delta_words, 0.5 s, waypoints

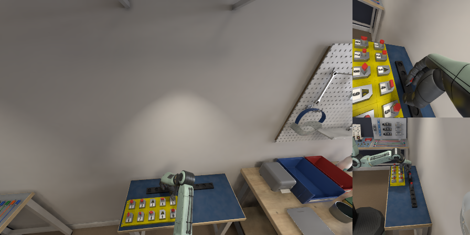R -61 830 424, -4 100 -2, -77 -2 64, 35, tips 19 29 149, 30 84 150, 8 81 150, -13 48 79. Base. Head -5 31. Camera 921, 0 52 85, 100 0 0

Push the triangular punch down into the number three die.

R right 122 down 10 away 63 tipaway 1 cw 22 tipright 3 close 13t500507500i500492500m500495500r499500500 B500500500
